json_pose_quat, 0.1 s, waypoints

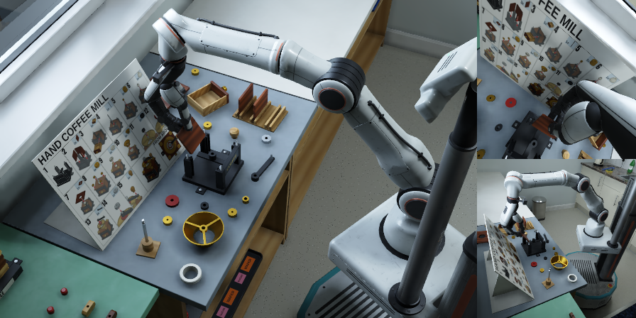R 620 323 149, -46 -21 -86, 77 37 -51, 2, tips 21 54 177, 34 77 178, 9 78 177, -14 61 80, -31 59 72. Base. Camera -440 980 1389, 52 -42 -74, -63 -78 -1
{"arm": {"position": [0.620, 0.323, 0.149], "rotation": [0.145, -0.514, -0.816, 0.221], "gripper": 0.002, "thumb": [0.021, 0.054, 0.177], "index": [0.034, 0.077, 0.178], "middle": [0.009, 0.078, 0.177], "ring": [-0.014, 0.061, 0.080], "little": [-0.031, 0.059, 0.072]}, "base": [0.000, 0.000, 0.000]}

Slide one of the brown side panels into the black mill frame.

{"arm": {"position": [0.624, 0.325, 0.145], "rotation": [0.131, -0.517, -0.822, 0.197], "gripper": 0.000, "thumb": [0.022, 0.068, 0.172], "index": [0.032, 0.071, 0.176], "middle": [0.009, 0.073, 0.175], "ring": [-0.014, 0.061, 0.079], "little": [-0.030, 0.059, 0.073]}}
